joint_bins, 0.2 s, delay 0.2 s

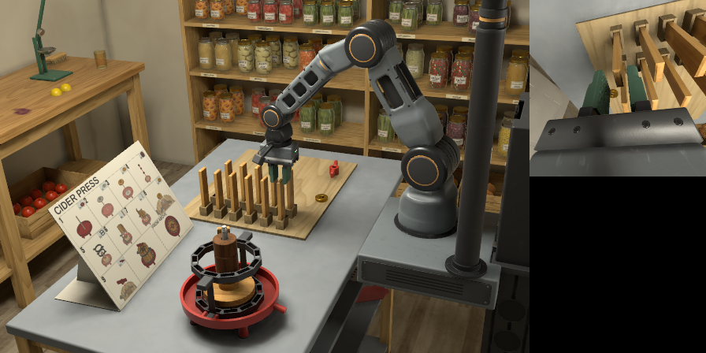R joints 8 24 111 0 44 81, 479 -60 172, 1 0 -100, 100 1 1, 26. Torso joints 591. Base. Camera -177 1420 971, 39 -81 -44, -91 -41 -5

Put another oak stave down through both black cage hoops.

128 131 127 128 126 128 55 128 128 128 128
